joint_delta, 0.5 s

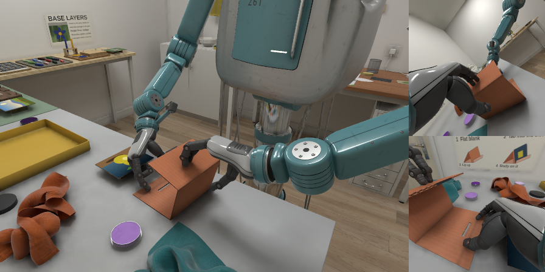R joints 12 23 -38 77 60 -25 11, 420 -76 16, -7 65 -76, 99 11 0, 38, tips 16 10 124, 15 83 125, 6 44 74. L joints 31 38 -65 82 141 -31 -107, 401 61 100, 16 -57 -81, -22 78 -59, 61, tips 15 -9 124, 21 -87 126, 4 -85 125. Torso joints 440. Base. Camera 715 365 420, -64 -61 -47, -70 71 2

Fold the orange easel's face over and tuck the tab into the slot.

R501493495480503512487485t494508499i498504499m500500499 L552412423447371578632499t500500500i500502499m500500500 B500500500
